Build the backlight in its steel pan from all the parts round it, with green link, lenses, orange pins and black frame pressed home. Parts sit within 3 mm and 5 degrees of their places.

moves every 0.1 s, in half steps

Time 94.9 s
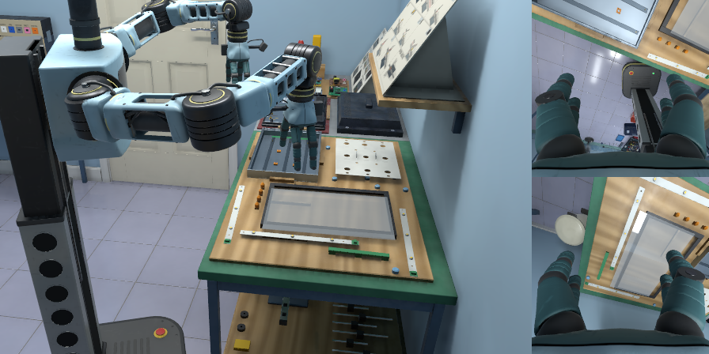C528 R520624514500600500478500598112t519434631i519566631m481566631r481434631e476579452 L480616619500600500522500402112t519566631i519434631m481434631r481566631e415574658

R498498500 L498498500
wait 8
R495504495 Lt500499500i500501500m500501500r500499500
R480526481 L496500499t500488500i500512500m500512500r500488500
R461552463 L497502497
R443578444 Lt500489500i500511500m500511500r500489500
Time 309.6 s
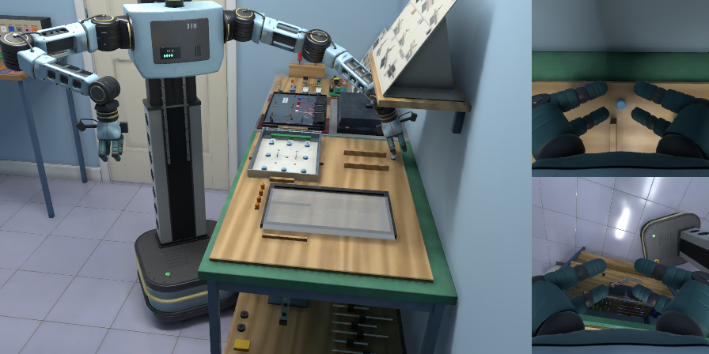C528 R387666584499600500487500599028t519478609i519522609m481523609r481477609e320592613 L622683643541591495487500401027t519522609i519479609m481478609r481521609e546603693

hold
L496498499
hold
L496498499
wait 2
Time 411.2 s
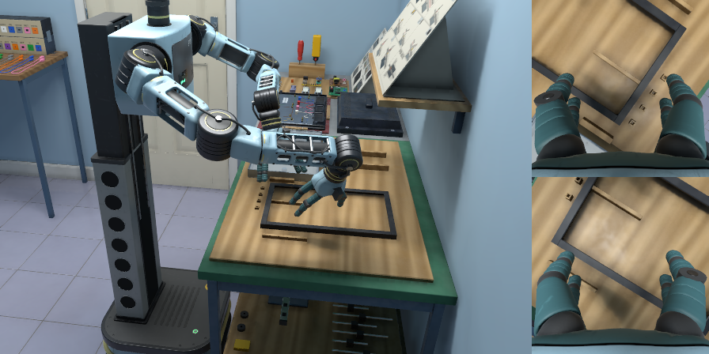C528 R538671533481587545593501536112t519434631i519566631m481566631r481434631e472612508 L517670575519589458409500459112t519566631i519434631m481434631r481566631e499618674

R531516464499576496500 L641504540498562502500
R528514467503570497500 L641504540494562499500
R523512472505558497500 L635506538494560499500
R514508483504538499500 L614514532492552498500
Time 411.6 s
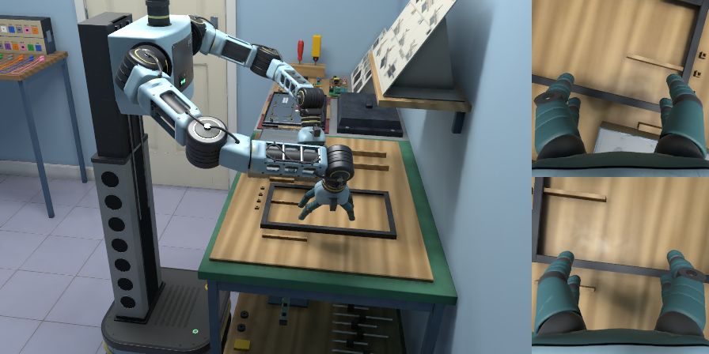C528 R543674528502587549600500496112t519434631i519567631m481566631r481433631e466614503 L540671581502588453400499494112t519566631i519434631m481434631r481566631e501614674

L587522525494540499500
L549520517495524497500
L520512511498512498500
hold
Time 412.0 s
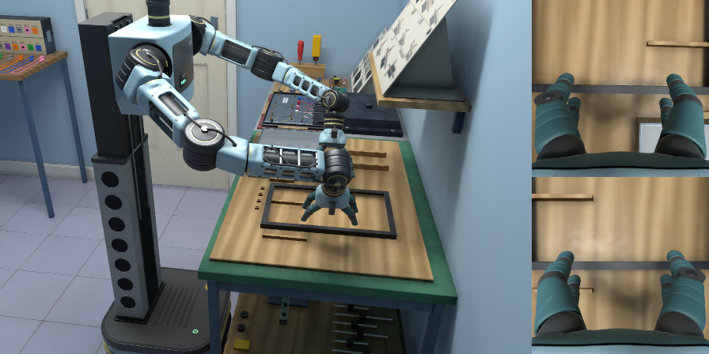C528 R545674526506587550599500488112t519434631i519567631m481566631r481433631e465614503 L552674585493586450401499512112t519566631i519434631m481434631r481566631e502614666

hold
hold
hold
hold
R497514503500502500500 L496512501
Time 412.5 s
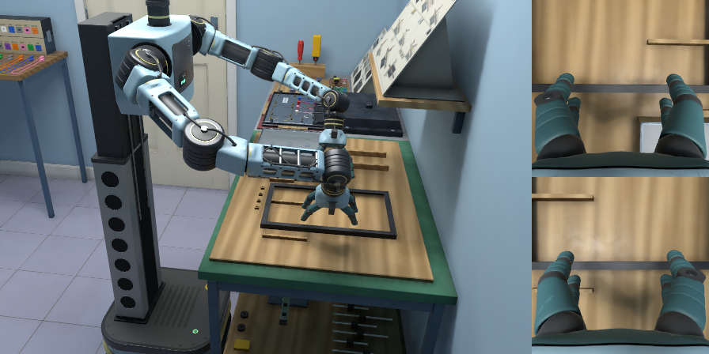C528 R544674526506587550599500488112t519434631i519567631m481566631r481433631e465614503 L552675585493587450401500513112t519566631i519434631m481434631r481566631e502614665

R497528503 L495528503500500498500
R497538503 L495538503
R498536502 L498536502
R497530503 L498530502
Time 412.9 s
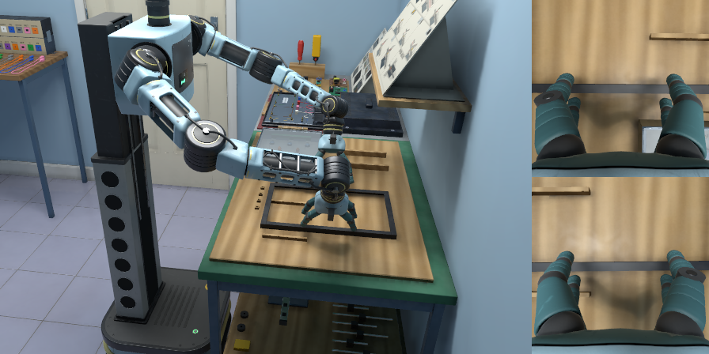C528 R544680526506587550599500487112t519434631i519567631m481566631r481433631e466616504 L552680585494587451401500513112t519566631i519434631m481434631r481566631e501616664

R497524503 L498524502
R497518505 L496518499
R498514508 L497514497
R498508508 L497508495
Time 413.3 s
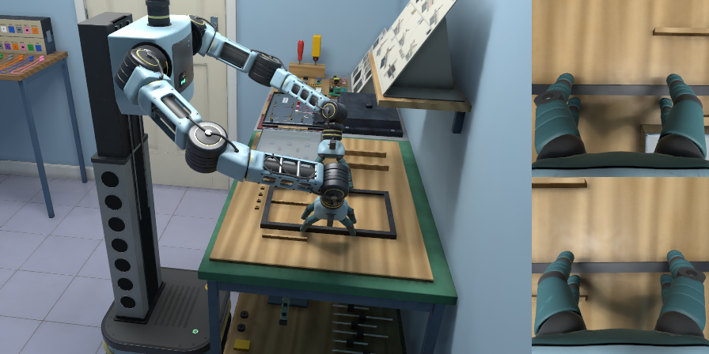C528 R544684527506587550599500487112t519434631i519567631m481566631r481433631e466618506 L552684584494587451401500513112t519566631i519434631m481434631r481566631e500617662

R498504508 L497504495
R498500510 L497500493
R499498514 L496498491
hold
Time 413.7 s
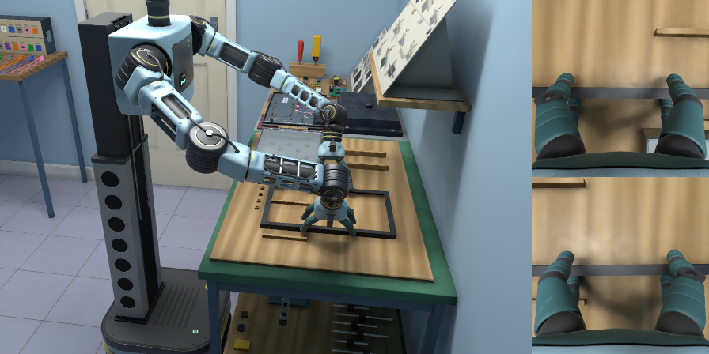C528 R545684528506587549599500487112t519434631i519567631m481566631r481433631e466618506 L552684583494587451401500513112t519566631i519434631m481434631r481566631e500617660

R500496510r500501500 L495496495498500500500
R500492510 L495492495
R500484510e504490499 L495484495
R498470510 L495470495
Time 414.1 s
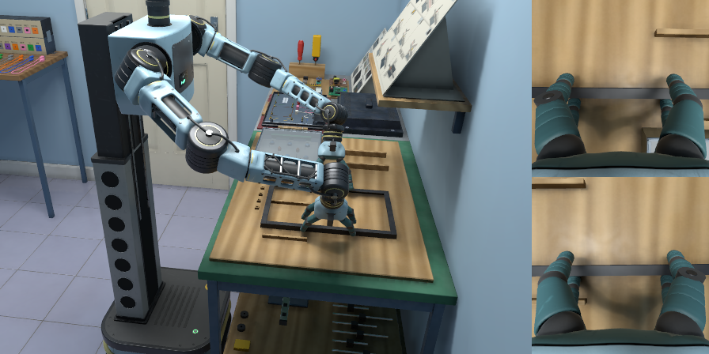C528 R545684528506587549599500487112t519434631i519567631m481566631r481433631e466618506 L552684583494587451401500513112t519566631i519434631m481434631r481566631e500617661

R498456510 L495456495
R498442510 L495444495
R500436510r500502501 L495436495m500499500
R500436510m500499500 L495436495
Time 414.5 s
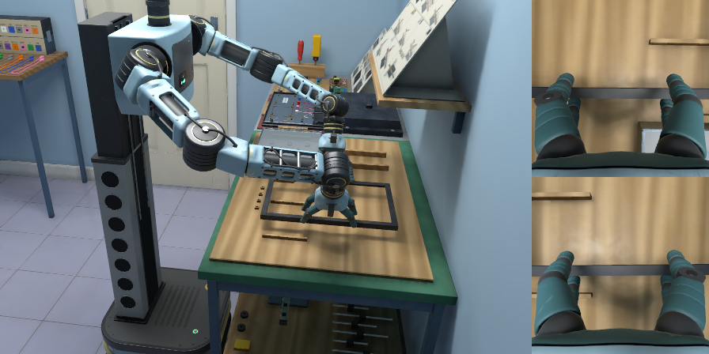C528 R544676528506587549599500487112t519434631i519567631m481566631r481433631e465615503 L552676583494587451401500513112t519566631i519434631m481434631r481566631e501614664

R500442510 L495440495
R497460512 L495458495
R498478510 L495476495
hold
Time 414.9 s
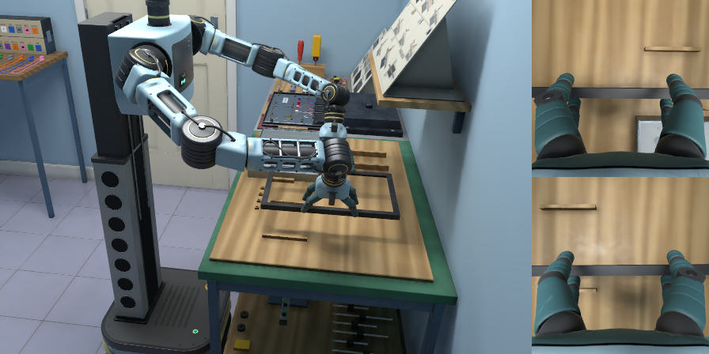C528 R544669528506587549599500487112t519434631i519567631m481567631r481433631e464612501 L552669583494587451401501513112t519566631i519434631m481434631r481566631e503611666

hold
Lm500500499
Rr500503501
B500500502
B499500508
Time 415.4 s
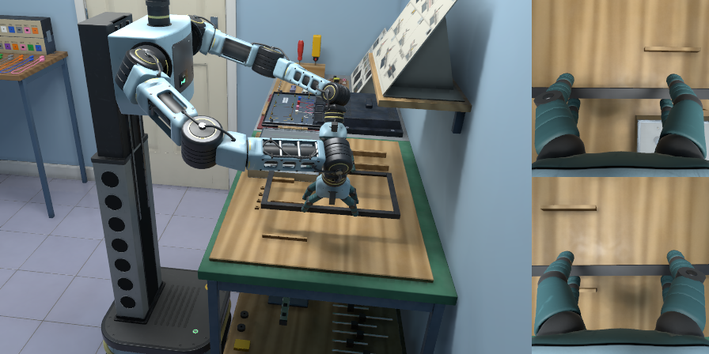C528 R545668528506587549599500487112t519434631i519567631m481567631r481434631e464612501 L552668584494587451401500512112t519566631i519434631m481434630r481566631e503611666

Rm500498501 B499499518
B498498528
B497498538
B496498547
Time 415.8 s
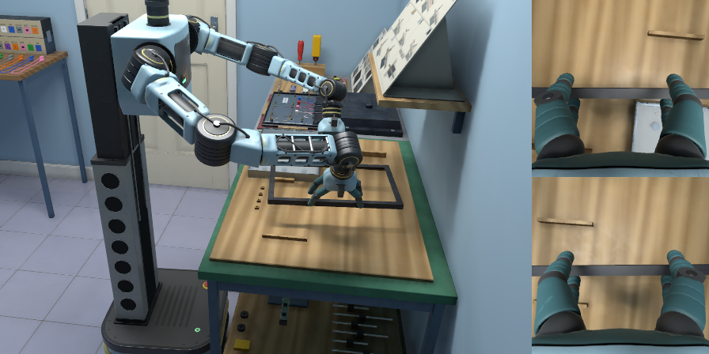C528 R550669539502587549600500496112t519434631i519567631m481567631r481434631e471612505 L553669595498587451400500504112t519566631i519434631m481434630r481566631e497611672

R497496512 Lm500500501 B496497555
B495496562
Rm500497501 B495496568
B495496574
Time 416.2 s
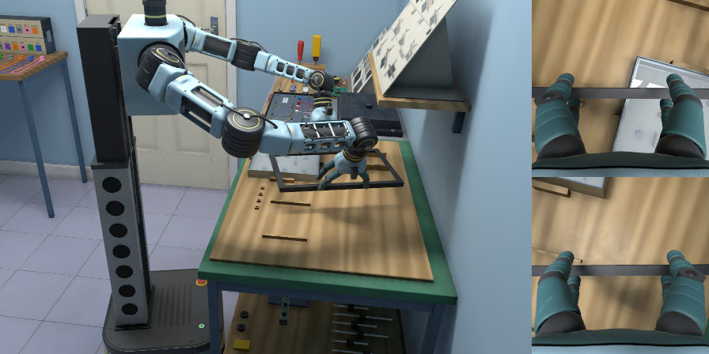C528 R559668565493587549599500514112t519434631i519567631m481567631r481434631e487612515 L551668620508587451401500485112t519566631i519434631m481434631r481566631e483611685

B495496579
Rm500497502r500503502 B494496583
B493496585
Rr500504502 B493495585
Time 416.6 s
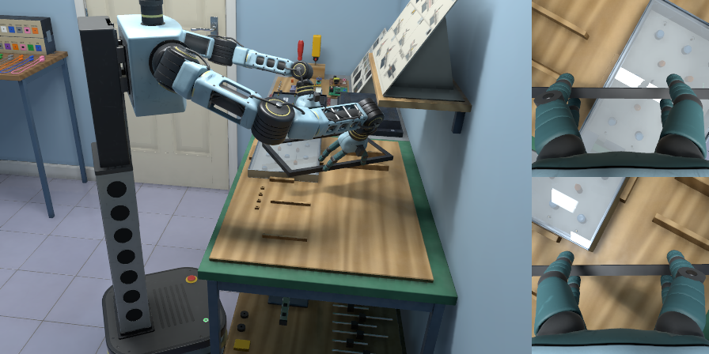C528 R563669599481587546593500537112t519434631i519567631m481566631r481434631e504612534 L542669651519587455407500462112t519566631i519434631m481434631r481566631e461611698

B494495585
Rm500497501 B494495584
B494496582
B494496578
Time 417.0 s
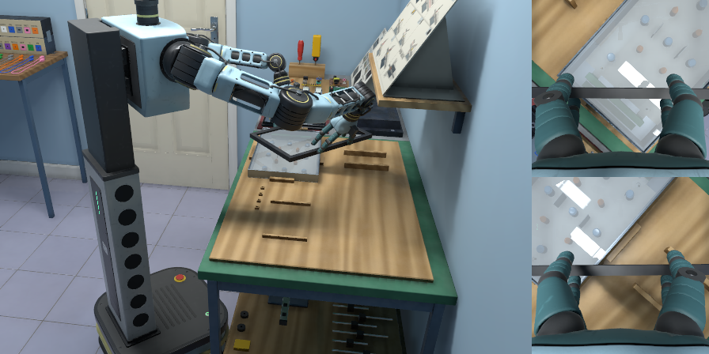C528 R558669634471587540581500559112t519434631i519567631m481567631r481434631e517612556 L525669679529587460419500441112t519566631i519434631m481434631r481566631e436611705

Rm500496501 B495496573
Rr500504501 B495496568
Lr500501500 B495496561
Rm500496501 Lm500500499 B496497553
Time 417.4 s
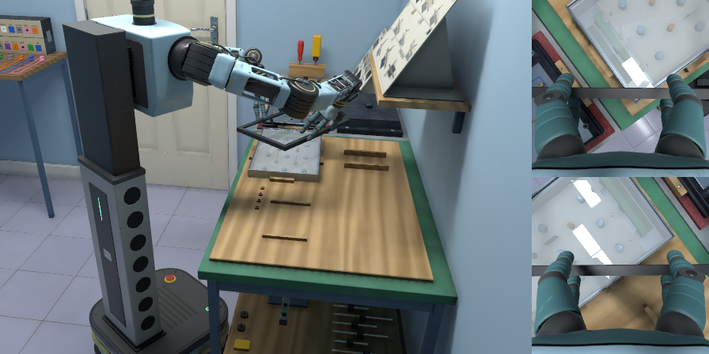C528 R549668659464587534569500573112t519434631i519567631m481566631r481434631e523612577 L508669698536587467432500427112t519566631i519434631m481434631r481566631e414611707

Rr500504501 B497498545
Lm500499499 B498498536
B498499527
Lr500499500 B499499517
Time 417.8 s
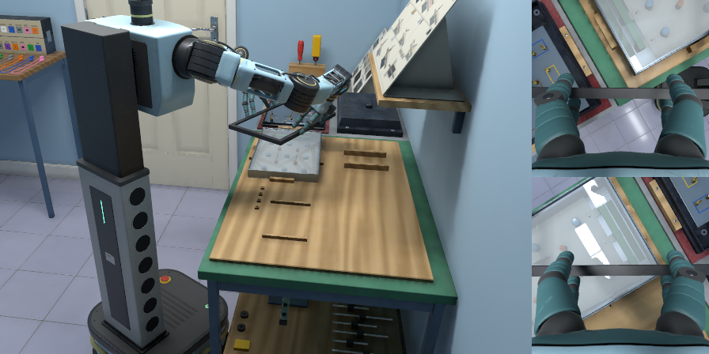C528 R542668672461587530561500579112t519434631i519567631m481566631r481433631e525612589 L498669707539587470439500421112t519566631i519434631m481434631r481567631e402611706

hold
Rr500505502
Lm500499500
hold
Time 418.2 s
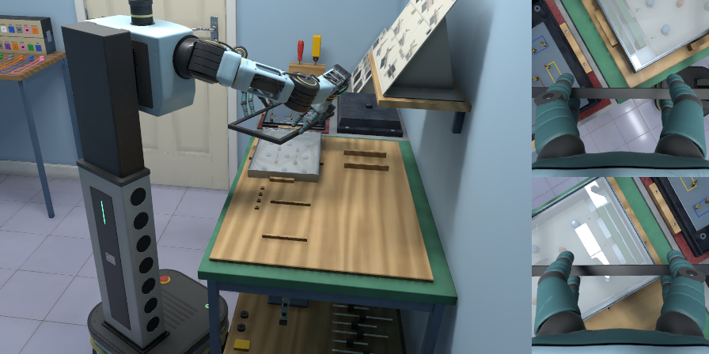C528 R542668673461587530561500579112t519434631i519567631m481566631r481433631e525612590 L497669707539587470440500420112t519566631i519434631m481434631r481566631e401611705

hold
R495496487502492502500r500505502 L498498463498492498500
R501498469502484502500r500506502 L497498430498482498500
R507498450502474502500m500495502 L495498394498474498500m500499500
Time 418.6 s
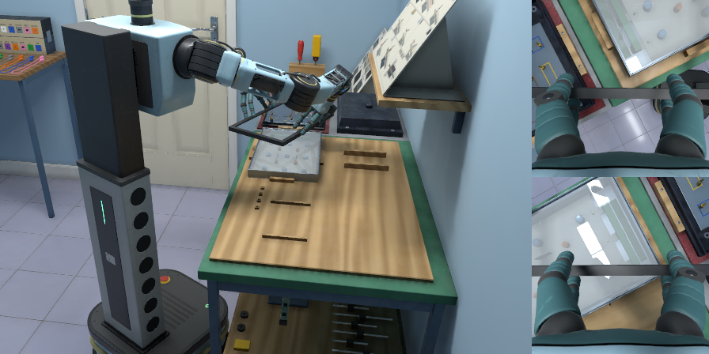C528 R543668669459587528556500583112t519434631i519567631m481567631r481434631e525612589 L497669701541587473444501417112t519566631i519434631m481434631r481567631e399612706

R509498441502470502500 L493496375498470498500
R510498435502466502500 L494496363498468498500
R509498432502466502500 L494496359497466497500
R509498432500466502500 L497496356497466497500r500498501
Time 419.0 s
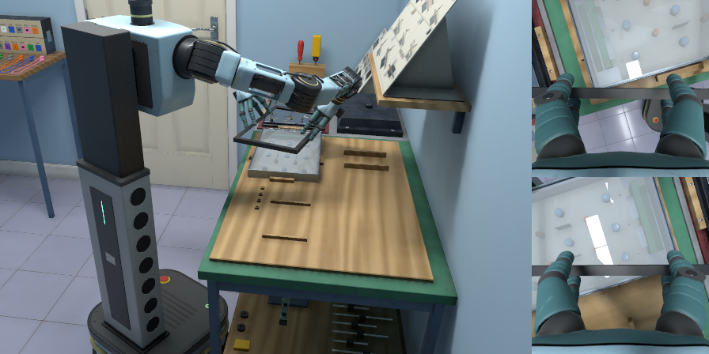C528 R546668658454587520540500592112t519434631i519567631m481567631r481434631e526611586 L495669680545587482461501408112t519566631i519434631m481434631r481567631e396613707

R507500432500466502500m500494503 L497496356497466495500
R504500435500466502500 L499498358499466496500
R501504439500468502500r500506503 L501500367499468496500
R497514448500474502500 L502510390499474496500
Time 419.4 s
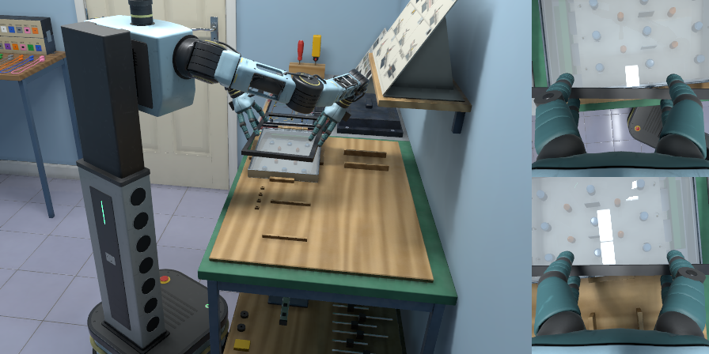C528 R549668646452587511521500598112t519434631i519567631m481566631r481433631e527610582 L495669658548587491479501402112t519566631i519434631m481433631r481566631e401615703

R494524462500480502500 L504520417499480496500r500498501
R491522477 L505518450
hold
R488504499 L506500491
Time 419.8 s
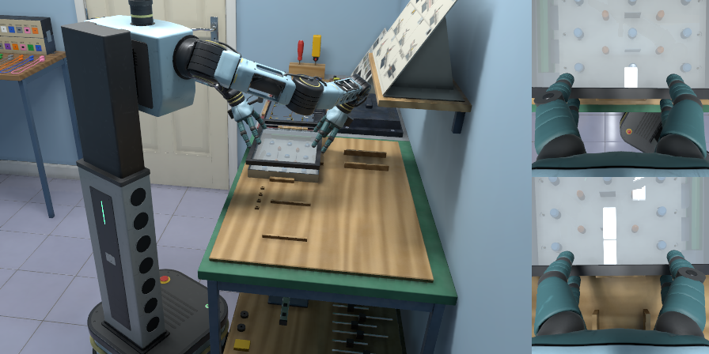C528 R550672642451587507514500599112t519434631i519567631m481566632r481433631e527611581 L495672650549587494486500401112t519566631i519434631m481433631r481566631e406619698

hold
Rm500494501
R487500503499500504500 Lm500501500
Rr500507502
Lm500501501
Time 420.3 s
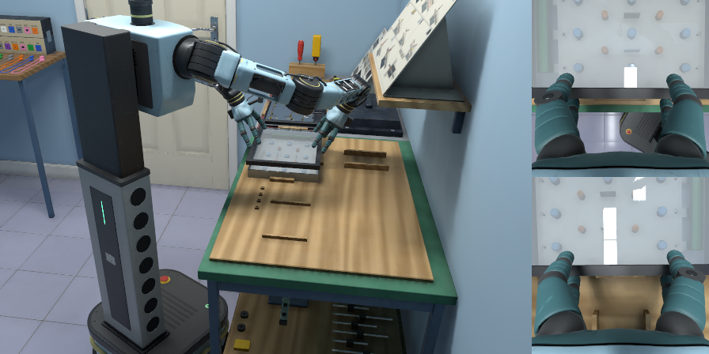C528 R550672642451587507514500599112t519434631i519567631m481566631r481433631e527611581 L495672650549587493486500401112t519566631i519434631m481433630r481566631e406619698

Rm500495502
R487504503500500502500 L507502497m500502501
R489512504 L507510497501498496500
R488518506500498502500r500508502 L509516498
R488520506 L508518500
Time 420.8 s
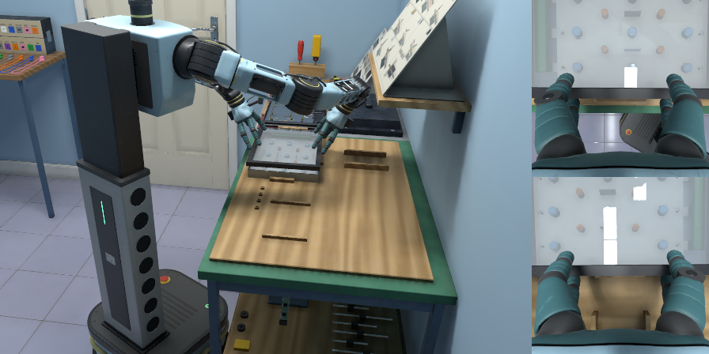C528 R550673642451587507514500599112t519434631i519567631m481566631r481433631e526611582 L495674650549587494487500401112t519566631i519434631m481433631r481566631e406620698

R489518504 L506514499m500503501
R487514503 L506510499
R487510501 L506508499
R487508503m500493503r500507503 L506506499
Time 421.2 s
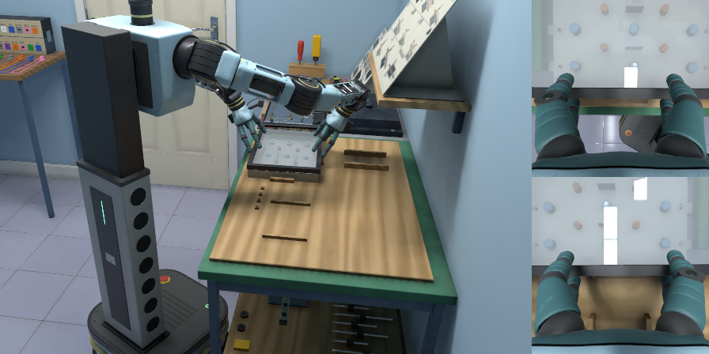C528 R550676643451587506513500599112t519434631i519567631m481567631r481434630e526612583 L495676650549587494487500401112t519566631i519434631m481433631r481566631e406621697

R487510503 L506506499m500503501
R487510503 L505508497
R487512501r500508503 L505508497
R487512501 L505510497m500504501
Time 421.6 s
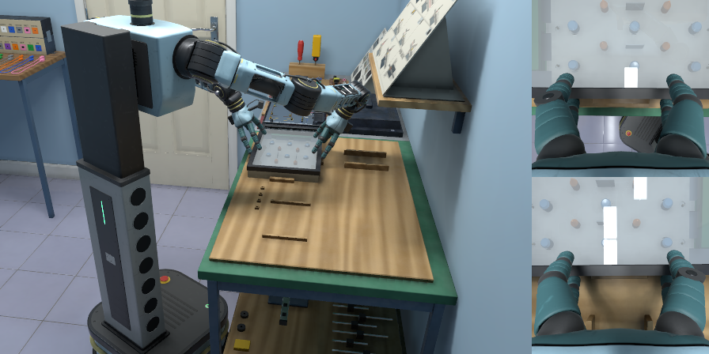C528 R550677643451587507513500599112t519434631i519567631m481566631r481434631e526613584 L495678650549587494487500401112t519566631i519434631m481433630r481566631e406621697

R487512501 L506512499
R487510503 Lm500505502
R491504502 L502502498
R498500502 L494498499m500505502
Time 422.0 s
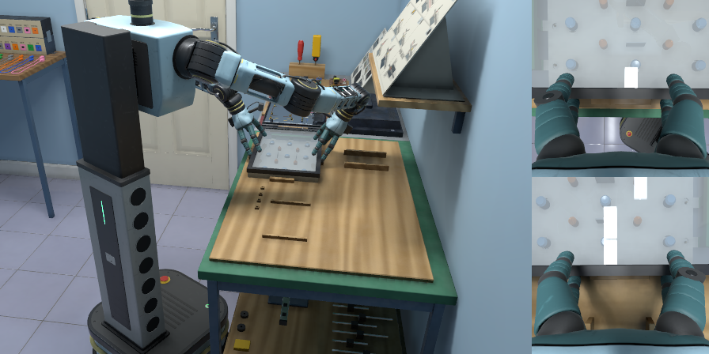C528 R550679643451587506513500599112t519434631i519567631m481566631r481434631e525614585 L495680650549587494487501401112t519566631i519434631m481433630r481566631e406622697

R502494500 L490494500m500505502
R502484498m500493502 L490486500
R500474498m500496501r500503501 L491476502
R498466498m500502499r500496499 L494468501m500498499r500501499
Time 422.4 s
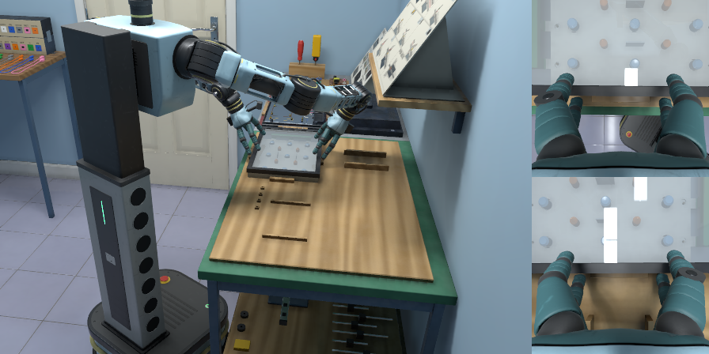C528 R551678643450587506513500599112t519434631i519567631m481560633r481441633e526613586 L494678650550586494487501401112t519566631i519434631m481437632r481565632e405621698

R494464499m500505498r500494498 L498464500m500497499
R490466500m500506498r500494498 L505466497
R487472501 L507472497r500501500
hold
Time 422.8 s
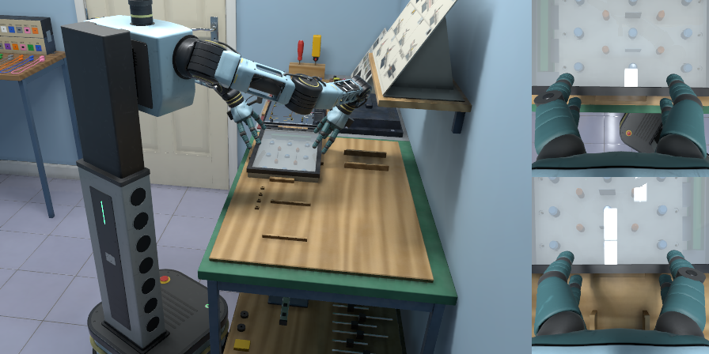C528 R550672643450587506513500599112t519434631i519567631m481565631r481435632e526611583 L495672650550586494487501401112t519566631i519434631m481435631r481566631e405619698

hold
hold
hold
hold
R484510500 L511510498
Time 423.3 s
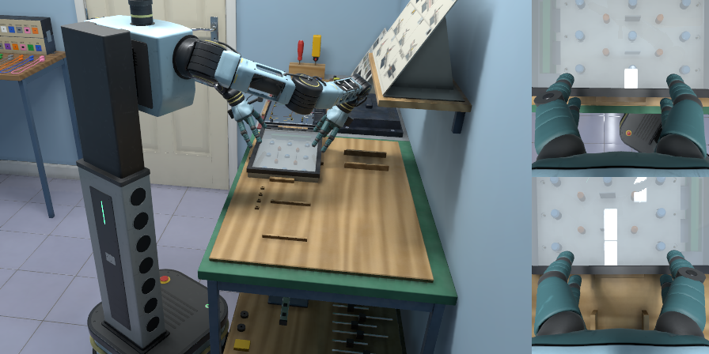C528 R550671643450586506513500599112t519434631i519567631m481566631r481435631e526611583 L495672650550586494487501401112t519566631i519434631m481435631r481566631e406619698

R475520501e497502487 L521522498498500502500
R475526501 L519526498
R486522499502502500500 L509524498
R492520498 L500522498
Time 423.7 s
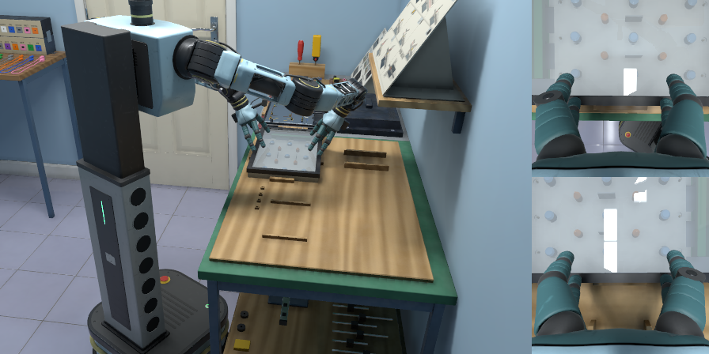C528 R547676643450586507514500599112t519434631i519567631m481566631r481435631e526612581 L498676650549587493487499401112t519566631i519434631m481435631r481566631e408620696

R496520499 L498522500
R496520499 L496520499
R498520500 L496522501
R498520500 L498522502
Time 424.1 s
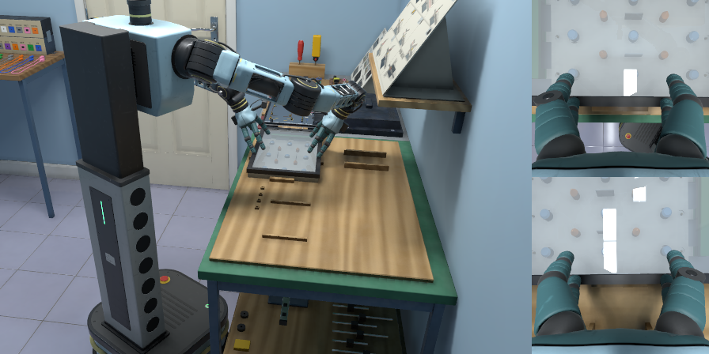C528 R547677643451587507514500599112t519434631i519567631m481566631r481434631e526613582 L498677649550586493487500401112t519566631i519434631m481433631r481566631e408621695

R498516498 L498518502r500499500
R498504498 L498506502
R500488498 L495490503
R509472498 L487472503m500502501e489496512
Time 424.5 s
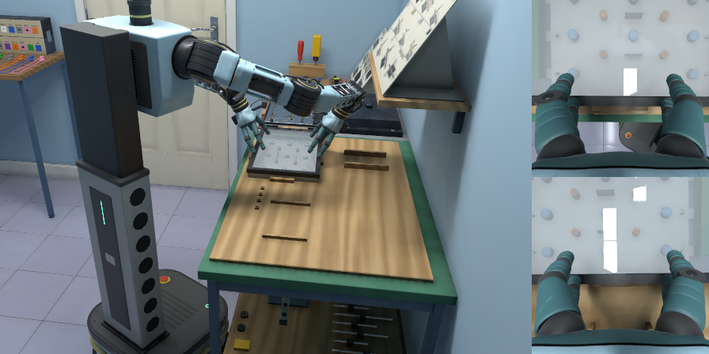C528 R547677643451587507514500599112t519434631i519567631m481566631r481434631e526613582 L498677650549587493487500401112t519566631i519434631m481433631r481566631e408621695

R519456498500498502500 L477458503500500498500
R515458497 L475460501
R505474497 L482476500
Lm500499500
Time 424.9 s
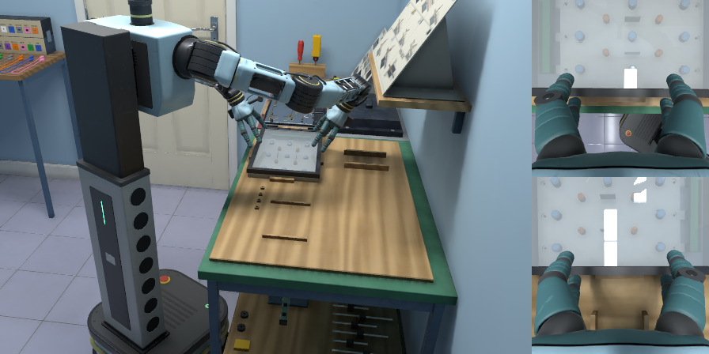C528 R550671643450586506513500599112t519434631i519567631m481566631r481434631e527611583 L495671650550586493487500401112t519566631i519434631m481435631r481566631e406620698

hold
L498500500
hold
R487496495504494493500 L492484498
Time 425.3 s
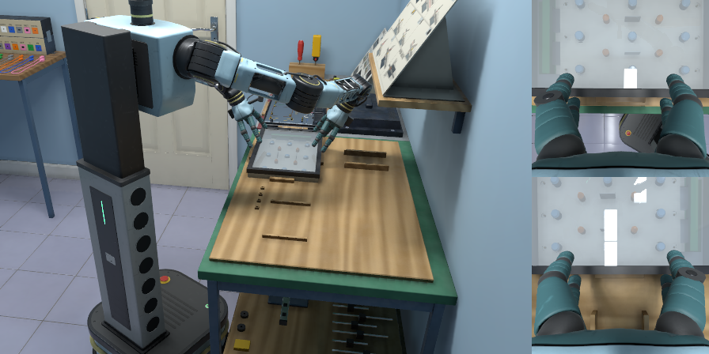C528 R550671643450586506513500599112t519434631i519567631m481566631r481434631e527610583 L495672650550586493487500401112t519566631i519434631m481433631r481566631e405619698

R468492487508484483500 L489460495
R448488476512468474500 L470436487
R430484466516456467500 L441424472
R417482461517446461500 L412422462
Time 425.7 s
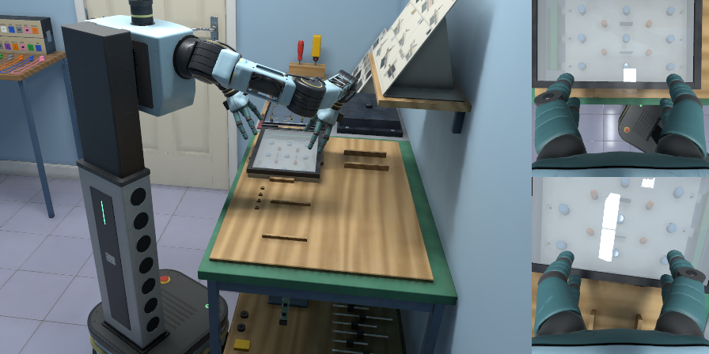C528 R542670639463593505494493600112t519434631i519567631m481566631r481434631e527609571 L489661647550586493487500401112t519566631i519434631m481433631r481566631e405617701

R407480459513442458500 L394428454
R405480458512440457500 L394434454
R407480459507438459500 L405444458
R416482463504442464500 L429460470
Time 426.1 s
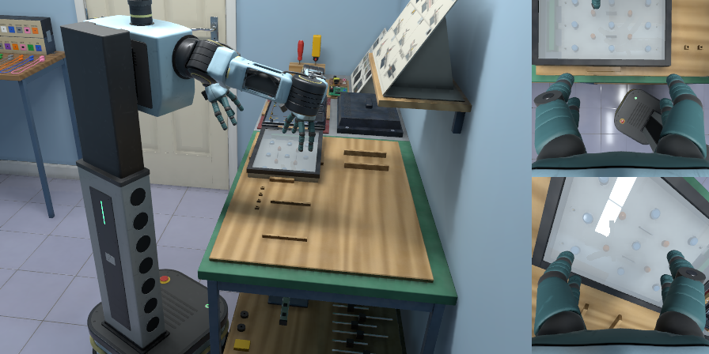C528 R528667632487599502459493591112t519434631i519567631m481566631r481434631e526603556 L473651640551586493487500401112t519566631i519434631m481433631r481566631e401614704

R425486467499448467500 L459478483
R444490475499462475500
R467494484499476485500
R485496493499490496500
